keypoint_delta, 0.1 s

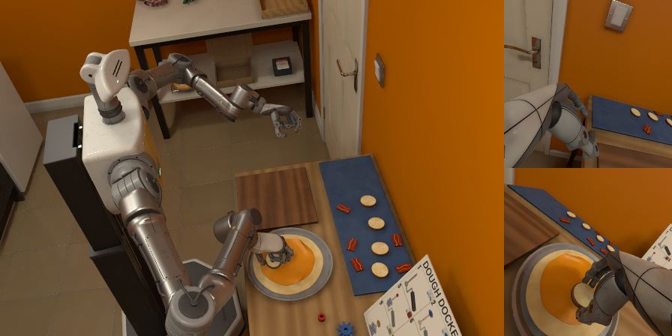R -81 1277 883, 2 100 0, 100 -2 9, 46, tips 13 16 134, 26 77 135, 7 78 135, -11 43 68. L 5 1196 1379, 32 64 -69, -91 0 -42, 17, tips 16 -27 123, 18 -74 124, 7 -47 80, -11 -43 71. Base. Camera 1330, -8 70 71, 99 12 0

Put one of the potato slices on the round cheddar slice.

R491518494511499500482500498t501503499i500498500m500499500r500500500 L501500500503501502495501498t500500500i499500500m499500500r500500500 B500500500
